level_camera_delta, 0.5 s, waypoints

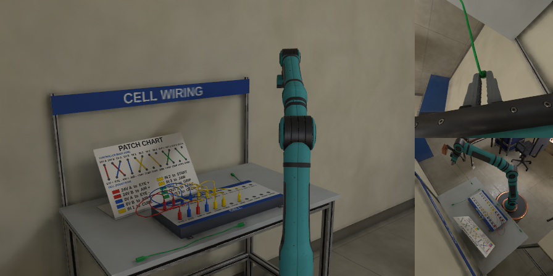R 387 270 1891, 10 87 49, -98 0 19, 11. Camera 694, 0 24 97, 100 2 0

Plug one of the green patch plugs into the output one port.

R427612440472502507489
